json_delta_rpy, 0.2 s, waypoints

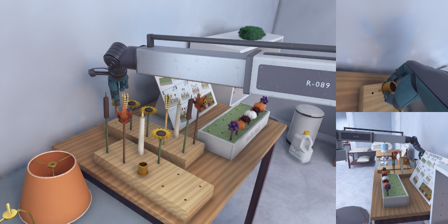R 832 -351 146, -10 -5 -99, 43 -90 1, 23, tips 15 28 122, 24 65 123, 6 66 123, -8 30 70, -17 31 62. Base. Camera 476 598 579, 14 -89 -42, -98 -19 9

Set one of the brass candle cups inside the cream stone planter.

{"arm": {"position": {"x": -0.2, "y": 0.0, "z": 45.9}, "rotation": {"roll": 0.0, "pitch": 0.1, "yaw": 0.0}, "grip": 0.09, "thumb": {"thumb_x": 1.0, "thumb_y": 5.8, "thumb_z": -1.2}, "index": {"index_x": -0.5, "index_y": -4.5, "index_z": -0.8}, "middle": {"middle_x": 0.0, "middle_y": -0.3, "middle_z": -0.3}, "ring": {"ring_x": -0.2, "ring_y": 0.0, "ring_z": -1.5}, "little": {"little_x": 0.6, "little_y": 0.2, "little_z": 1.2}}, "base": {"forward": 0.1, "left": 0.1, "turn_left": 0.0}}
